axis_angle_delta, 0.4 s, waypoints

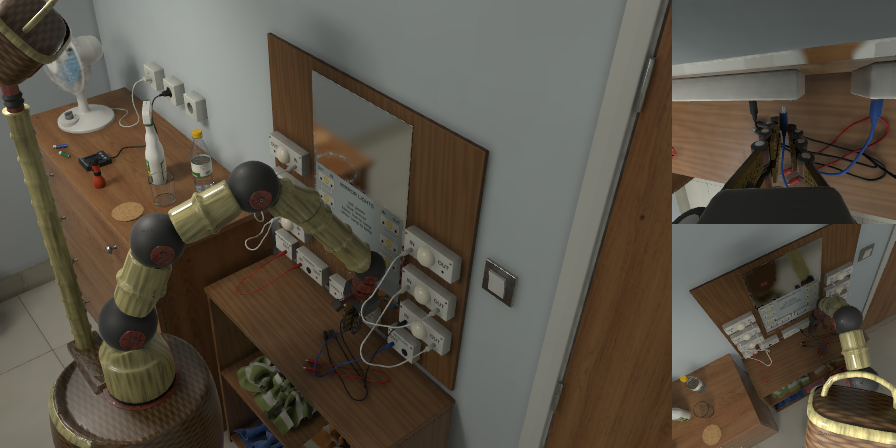R 608 -89 86, 4 27 -96, 0 -96 -27, 11. Base. Camera -299 -1181 1513, 49 63 -60, 79 -62 0

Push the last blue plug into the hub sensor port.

position: 0.3 0.1 0.0; rotation: 0.13 -0.98 0.14 0.3; gripper: 0.0
base: 0.0 0.0 0.0
